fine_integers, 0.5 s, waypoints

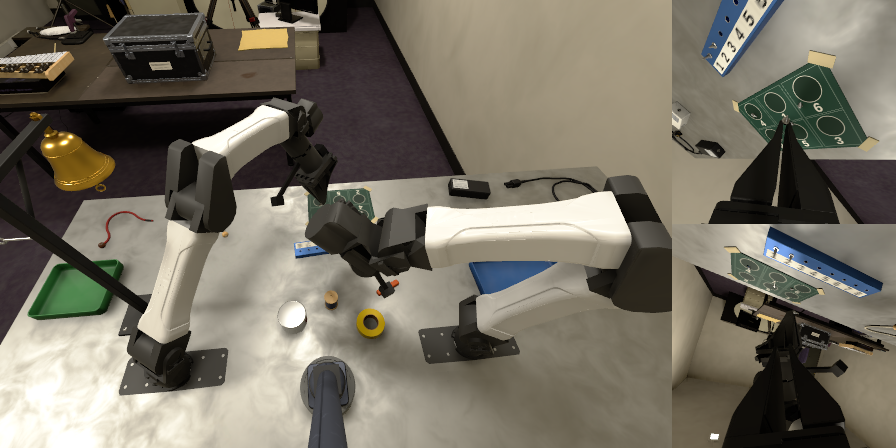R 268 -71 939, 84 15 -51, -41 80 -44, 12. L 429 -17 864, -7 -49 -87, 72 57 -38, 4. Camera -86 -7 1437, 60 -6 -80, -9 -100 0
26827,-7062,93949,-7392,19850,-2095,1156,42853,-1688,86444,11742,26612,-7469,429

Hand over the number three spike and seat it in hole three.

26993,-6065,93407,-7200,19768,-2210,1155,36610,-3443,88362,3875,31739,-10447,406
